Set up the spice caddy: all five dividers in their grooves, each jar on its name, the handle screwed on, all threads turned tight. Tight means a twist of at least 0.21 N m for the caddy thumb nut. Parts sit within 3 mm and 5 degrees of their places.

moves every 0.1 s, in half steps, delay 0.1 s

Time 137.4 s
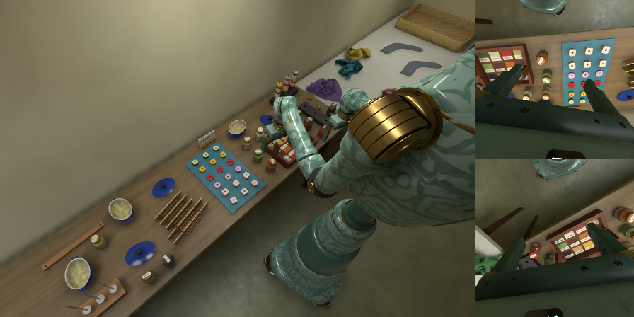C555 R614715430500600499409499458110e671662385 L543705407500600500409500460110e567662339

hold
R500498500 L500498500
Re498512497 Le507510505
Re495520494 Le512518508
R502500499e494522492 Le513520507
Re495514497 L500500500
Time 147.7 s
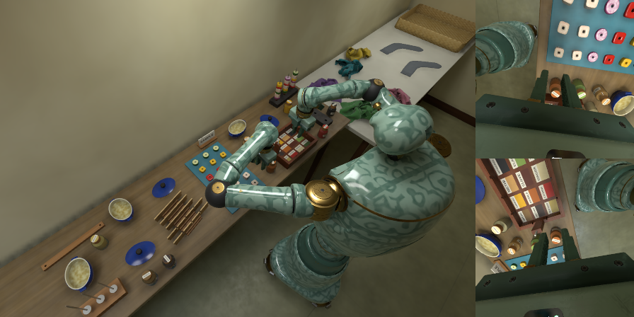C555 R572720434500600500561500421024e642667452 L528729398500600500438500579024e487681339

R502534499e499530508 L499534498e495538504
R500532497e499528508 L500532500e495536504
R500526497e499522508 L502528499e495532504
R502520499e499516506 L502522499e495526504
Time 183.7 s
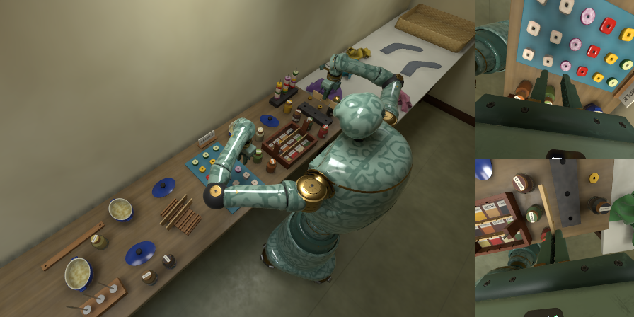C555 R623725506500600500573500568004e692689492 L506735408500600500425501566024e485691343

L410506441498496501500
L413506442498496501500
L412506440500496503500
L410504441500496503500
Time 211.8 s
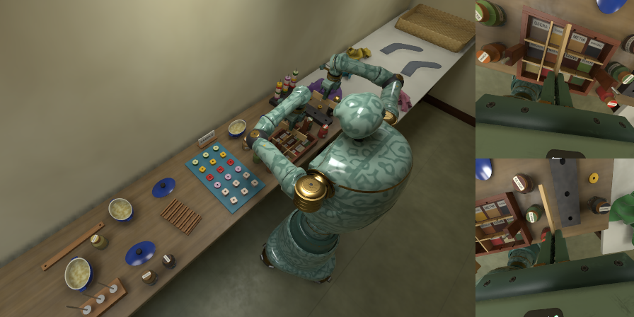C555 R623725506500600500573500568004e692689492 L573736461500600500570500571004e525700411

L509564508e522564493
L497540500
hold
hold
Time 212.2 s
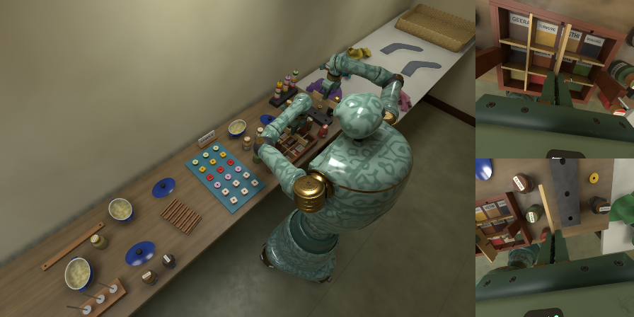C555 R623725506500600500573500568004e692689492 L577749464500600500573500568004e532712411

hold
L498510501492500493500
L497520502486500488500
L497522502488500489500
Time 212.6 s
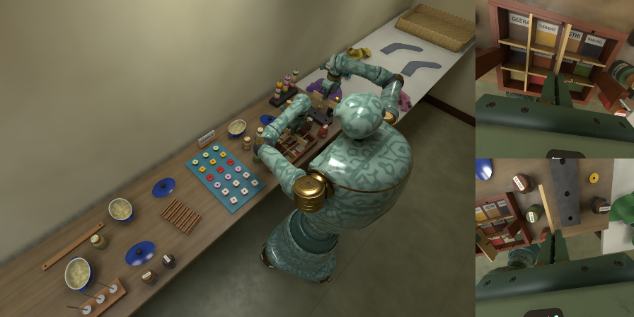C555 R623725506500600500573500568004e692689492 L577750465502600498573500568004e532713411

L498518501494500492500
hold
L498502501
L497500502
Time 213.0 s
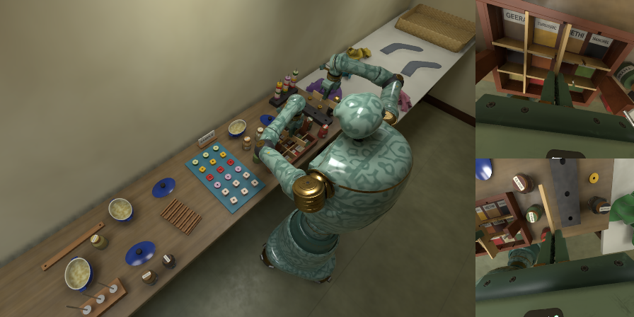C555 R623725506500600500573500568004e692689492 L576754465508599492573500568004e533716411

L497502502
L498504501504502505500
L502506499508502507500
L502510499509500508500
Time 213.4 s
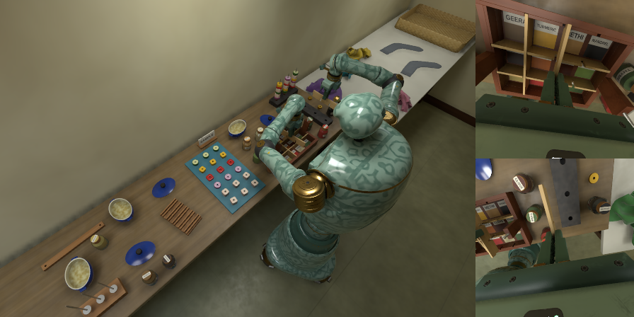C555 R623725506500600500573500568004e692689492 L576754466507599492573500568004e534716411

L502512496509500508500
L500514497508500507500
L500516497505500503500
L502516499
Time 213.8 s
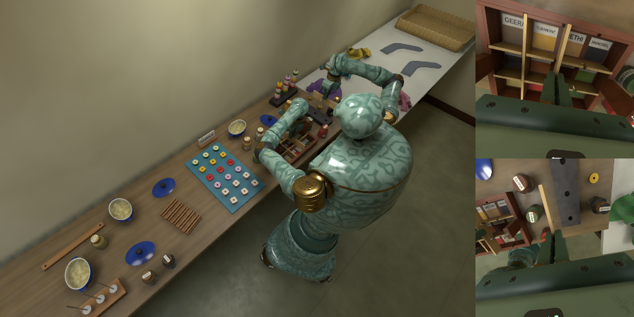C555 R623725506500600500573500568004e692689492 L576758465501600499574500568004e533719409

L502514499501500502500
L499508498
L498504497
L496502495
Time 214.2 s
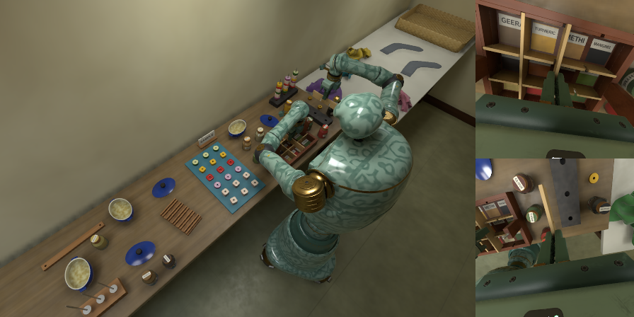C555 R623725506500600500573500568004e692689492 L576760465499600500574500568004e534721409

L495504494
L495504494
hold
L496502495
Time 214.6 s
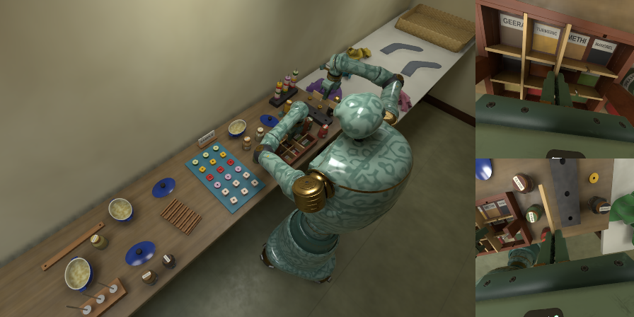C555 R623726506500600500573500568004e692689492 L575760464500600501573500568004e533721408

hold
L496502495
L499502496
L503502498
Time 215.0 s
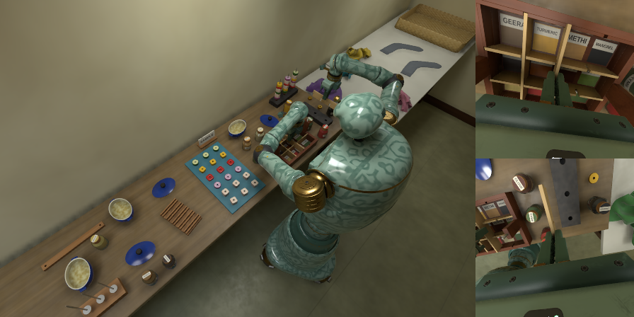C555 R623726506500600500573500568004e692689492 L575761464500600501573500568004e532721408

L506500501500498500500
L508500501
L508500501
L506502501
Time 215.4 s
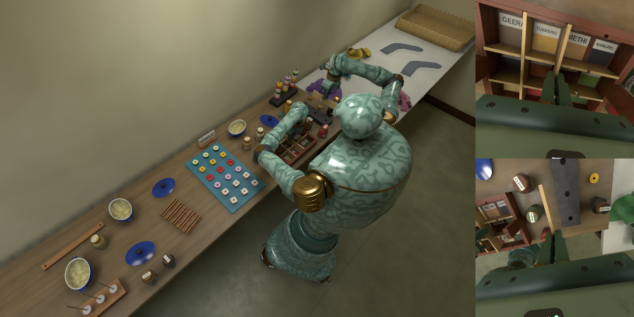C555 R623725506500600500573500568004e692689492 L575761464499600500573500568004e533721408

L502504499
L502510499500502500500
L500514500
L500514500
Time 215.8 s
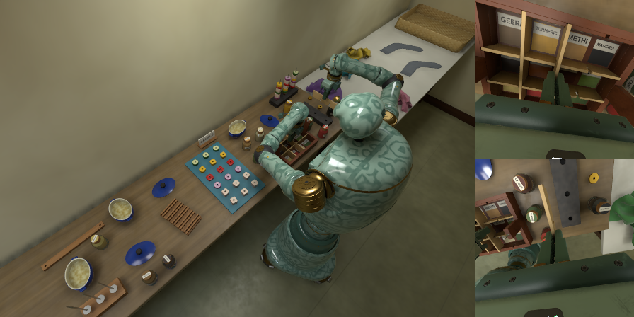C555 R623725506500600500573500568004e692689492 L576763464499600500573500568004e533722408

L500514500e507518492
hold
L502502499
hold
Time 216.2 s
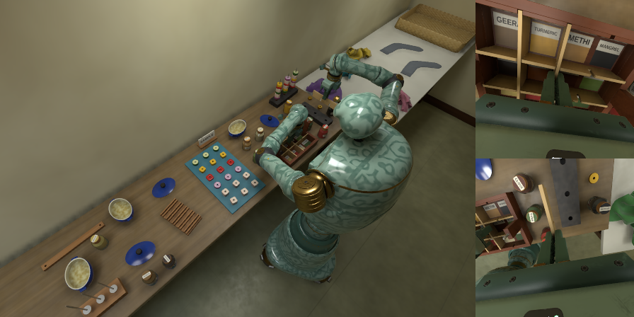C555 R623725506500600500573500568004e692689492 L576765464499600500573500568004e535725407

hold
L500502500500500500540
L500502500500500500540
L500502500500500500540
L502498499502500499512
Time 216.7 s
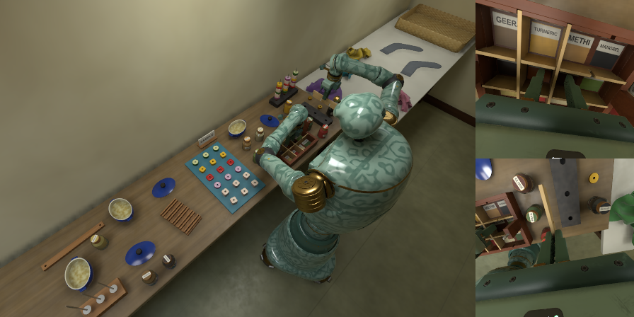C555 R623726506500600500573500568004e692689492 L576766464499600500573501568044e535725407

hold
L499500498500500500500
L499482498
L500446500
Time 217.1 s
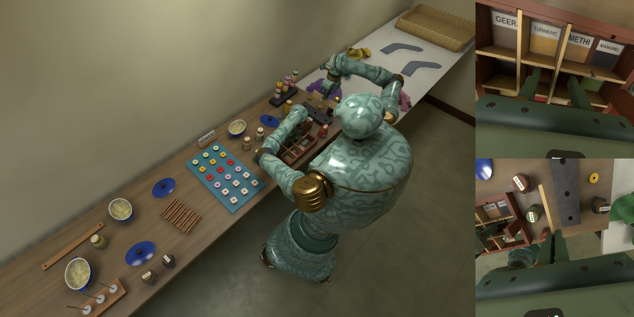C555 R623725506500600500573500568004e692689492 L576765464500600500573500568048e534725407

R486500486 L498416497
R461500464 L493402491500498500500
R438500444 L480402478498496501500
R424502433 L462412461498492501500
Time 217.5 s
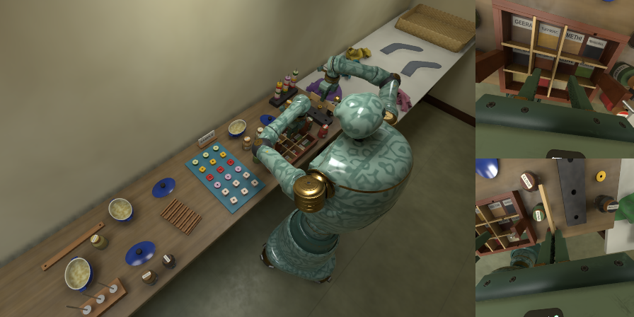C555 R617726501500600500573500568004e689689494 L575746463500600501573500569048e530713410

R420504428 L447432443499490498500
R418504425 L436454428499486498500e420462451
R420512428 L429476421497484500500e420478438
R423528431500500503500 L427490415497484500500e420486428
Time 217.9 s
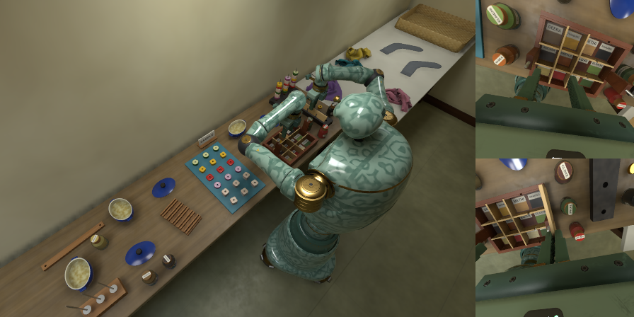C555 R599727485501600500573499568004e671688501 L563733450500600502566499575048e515699404

R434550443 L427498415497484500500e427492420
R454576458 L426500416497484500500e433494413
R473586473 L427502415497484500500e438496406
R488582489 L429504416497484500500e445500398
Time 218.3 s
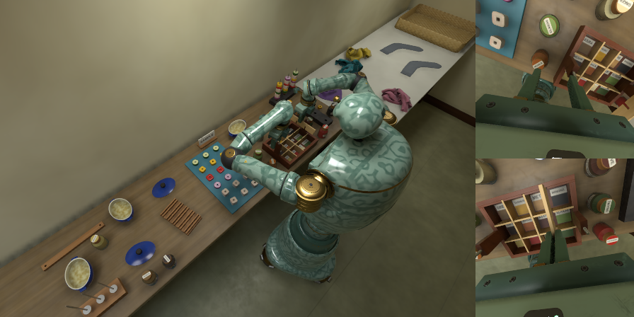C555 R587740474500600500573500568004e653694503 L547732432500600501557499582048e498697386

R499558498 L427506418498484501500e453502392
R503526500 L427506415498484501500e461504386
L427508415497484500500
L426506416497484500500
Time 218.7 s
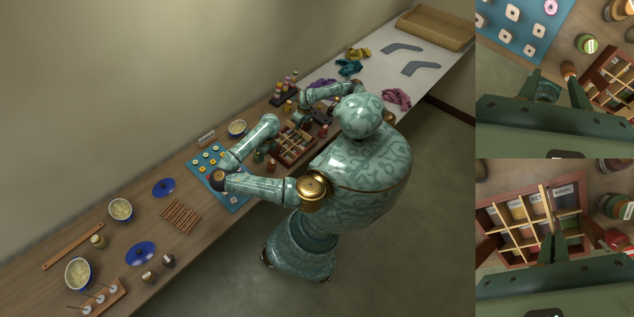C555 R586750473499600500573500568004e653704501 L531734414500600501547499588048e488698363

L427508415497484500500
L429508416498484501500
L427508418498484501500
L426508416500484500500
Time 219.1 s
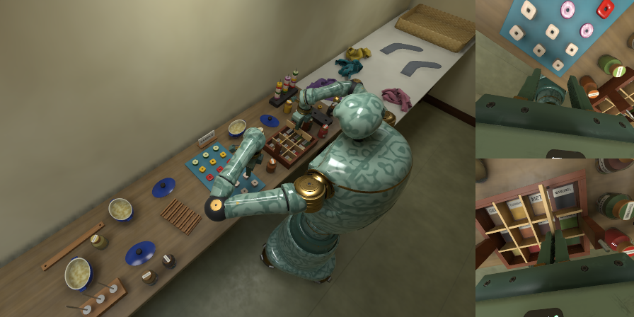C555 R586750473499600500573500568004e653704501 L513735393500600501534499594048e487698328

L426508416500484500500
L427506418498486501500
L427506418498486501500
L429506416498484501500
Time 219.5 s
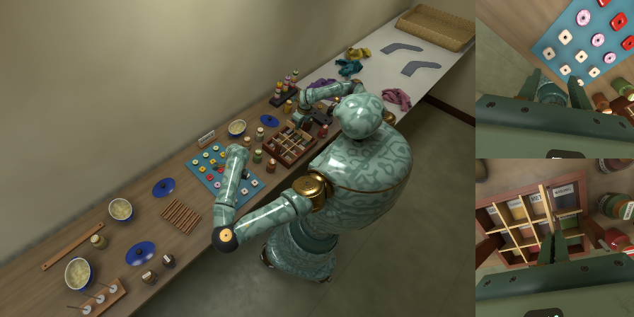C555 R586750473499600500573500568004e653704501 L499737377500600501525499597048e493694308

L429506416498484501500
L428506419498484501500
L427506418498484501500
L428508419498486501500
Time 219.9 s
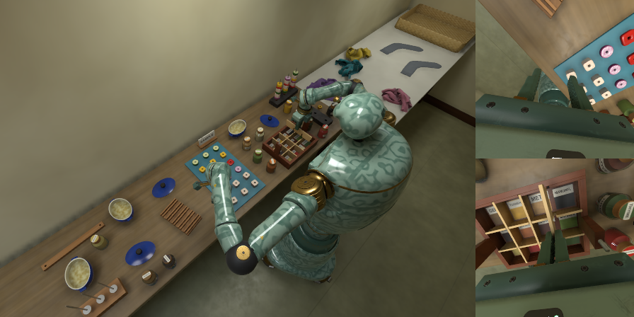C555 R586750473499600500573500568004e653704501 L481738356500600501511499599048e507683289

L428506419498486501500
L429506416500484500500
L429506416500484500500
L428506419498484501500
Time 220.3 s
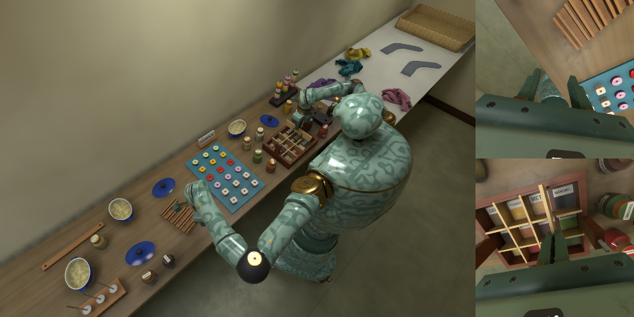C555 R586750473499600500573500568004e653704501 L465740338500600501499499600048e513679284

L428508419498484501500
L428508419498484501500
L428506419498484501500
L428506419498486501500
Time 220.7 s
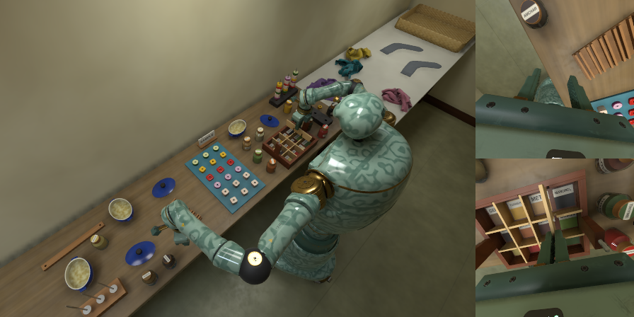C555 R586750473499600500573500568004e653704501 L449741319500600501487499599048e512679285

L433506425498486501500
L443506438498488501500
L461504460498492501500
L483502485
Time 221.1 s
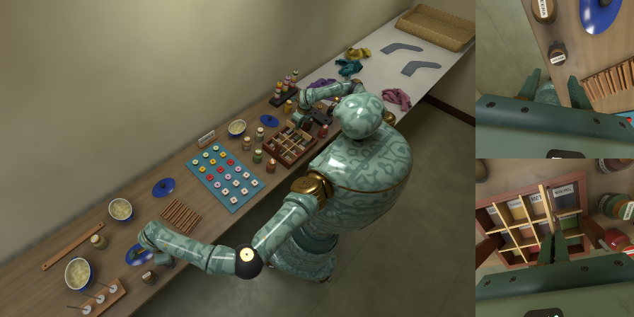C555 R586750473499600500573500568004e653704501 L438742306500600501479499598048e508682288

hold
hold
hold
L500500500
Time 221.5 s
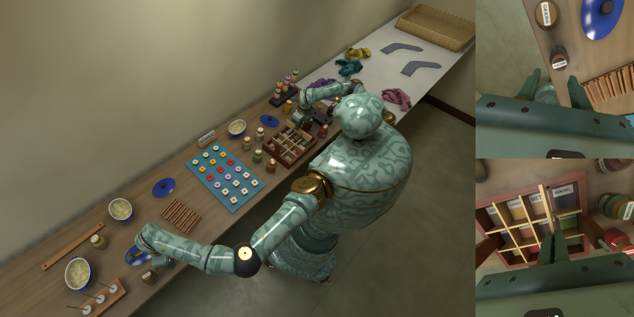C555 R586750473499600500573500568004e653704501 L437743305500600500478500598048e507683289

R502500499499498498500 L498504501
R503510498494498489500 L492530506
R505518496489498483500 L486556511
R503520498492498486500 L490566510
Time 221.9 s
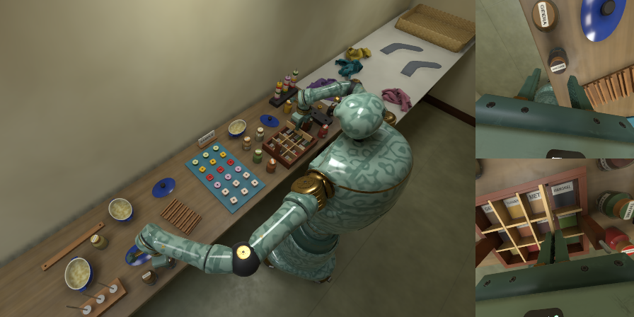C555 R586752473505600497573499569004e651704501 L435747306500600500478500598048e506684290

R501518502494500492500 L498556504
R501510502 L502532499
R498502501 L502508499
R497500502
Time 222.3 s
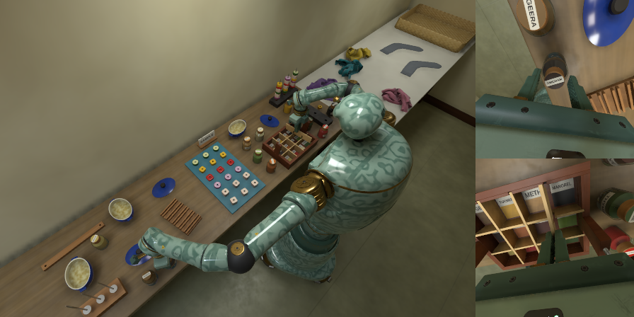C555 R586755473510599493572498569004e649705501 L434757307500600500478500598048e503687293

R498502504
R500504503504500505500
R500506500508500507500
R502510499509500508500
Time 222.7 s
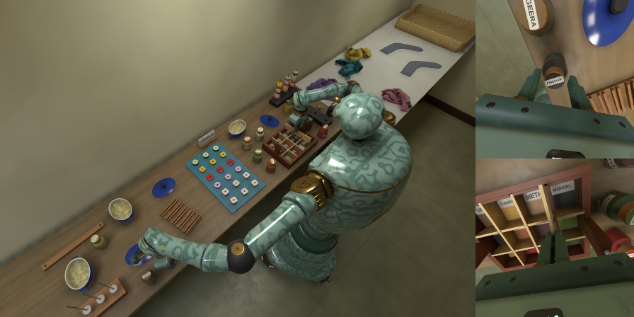C555 R586756473508600495572498569004e650706501 L434757307500600500478500598048e503687292

R503514498509498508500
R503516498508498507500
R503516498505500506500
R502514499
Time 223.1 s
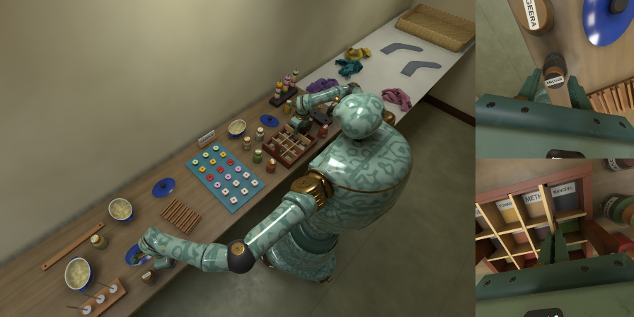C555 R586759473503600501572497569004e652709500 L434757307500600500478500598048e503687292

R500514500
R501510502
R504504502
R505504503502500499500
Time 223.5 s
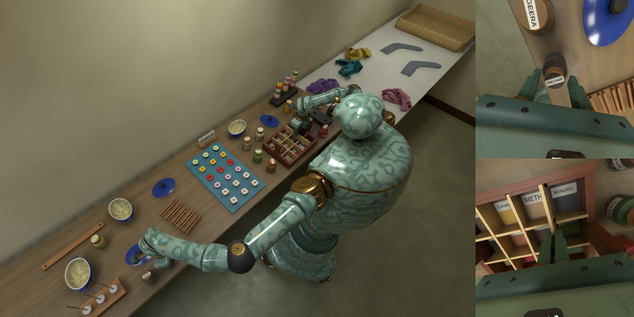C555 R586761473501600501572498569004e653711500 L434757307500600500478500598048e503687292

R507506505
R507506505
R507506505
R507506505
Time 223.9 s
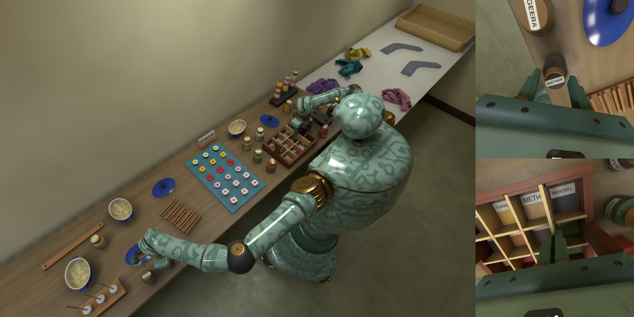C555 R587761474501600502572498569004e654711500 L434757307500600500478500598048e503687292

R507504505
hold
R502500499
R499500496
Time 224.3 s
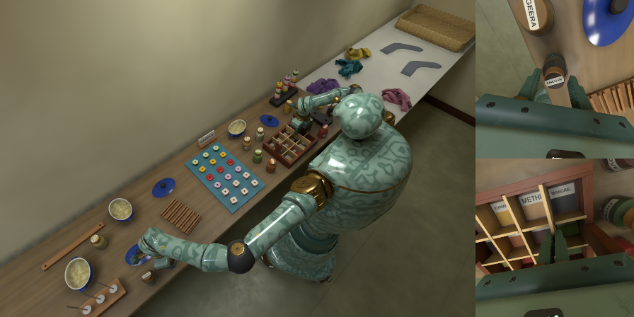C555 R588762474502600502572497569004e654711500 L434757307500600500478500598048e503687292

R499500493500502500500
R498500491
R498502491
R499504496
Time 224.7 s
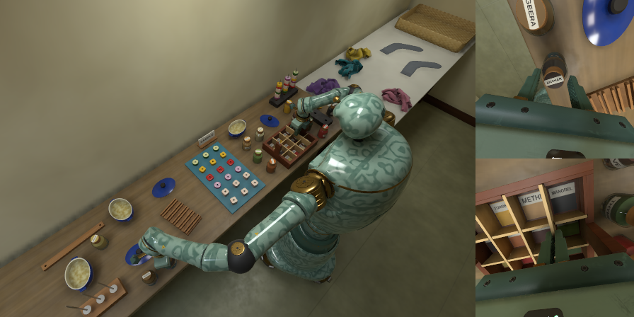C555 R587762473502600502573497568004e653711500 L434757307500600500478500598048e503687292

R502506499
R500510500
R500514500500498500500
R500514500
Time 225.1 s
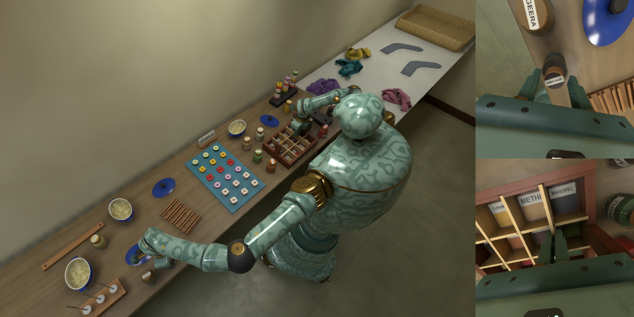C555 R587764473502600502573497569004e654712499 L434757307500600500478500598048e503687292

R500514500
R500510500
hold
hold
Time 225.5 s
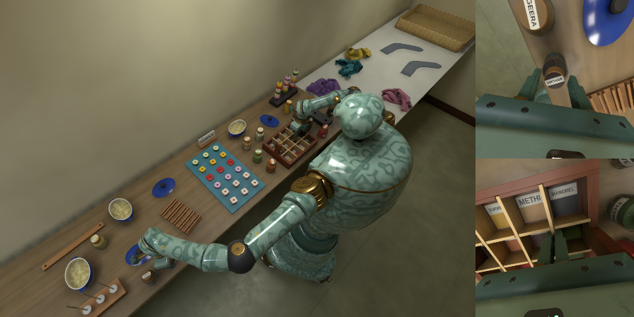C555 R587766473502600502572497569004e654714499 L434757307500600500478500598048e503687292

R499504498500500500540
R499504498500500500540
R500502500500500500536
hold
hold
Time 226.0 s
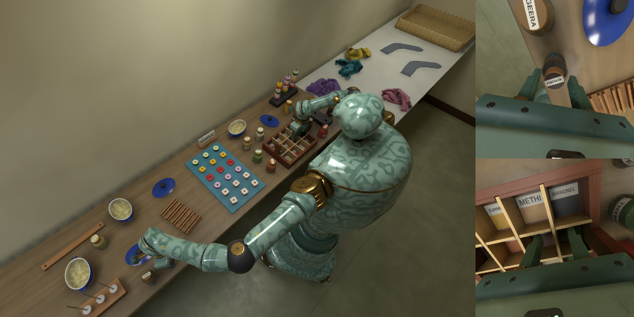C555 R587767473502600502573497569048e654714499 L434757307500600500478500598048e503687292

hold
R500494500
R500464500
R502432499
